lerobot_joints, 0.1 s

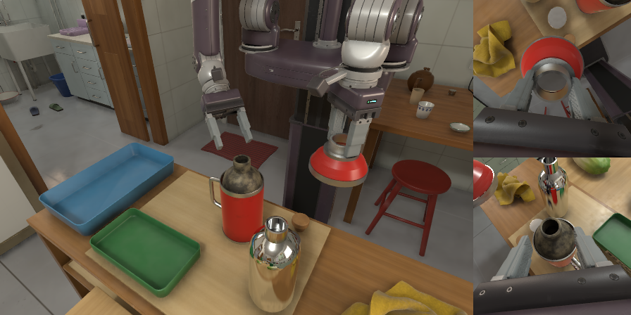R joints 1 21 44 110 121 48 5, 431 -52 281, 44 63 -64, 82 -57 0, 65. L joints 0 12 27 110 0 31 136, 391 188 329, 0 0 -100, -69 -72 0, 53. Torso joints 905. Base. Camera 902 267 627, -68 -45 -57, -54 84 -2
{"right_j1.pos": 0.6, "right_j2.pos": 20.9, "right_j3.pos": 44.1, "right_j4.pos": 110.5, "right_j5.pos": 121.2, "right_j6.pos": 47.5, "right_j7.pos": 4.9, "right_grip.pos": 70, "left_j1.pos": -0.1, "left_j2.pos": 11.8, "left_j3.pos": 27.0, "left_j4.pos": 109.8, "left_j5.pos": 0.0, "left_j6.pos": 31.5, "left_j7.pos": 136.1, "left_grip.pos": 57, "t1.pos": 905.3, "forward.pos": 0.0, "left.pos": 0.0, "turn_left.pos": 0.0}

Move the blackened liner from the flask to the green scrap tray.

{"right_j1.pos": 0.1, "right_j2.pos": 21.5, "right_j3.pos": 44.2, "right_j4.pos": 109.9, "right_j5.pos": 121.7, "right_j6.pos": 47.6, "right_j7.pos": 4.8, "right_grip.pos": 70, "left_j1.pos": -0.2, "left_j2.pos": 11.8, "left_j3.pos": 27.0, "left_j4.pos": 109.7, "left_j5.pos": 0.0, "left_j6.pos": 31.5, "left_j7.pos": 136.1, "left_grip.pos": 46, "t1.pos": 905.3, "forward.pos": -0.1, "left.pos": 0.2, "turn_left.pos": 0.0}
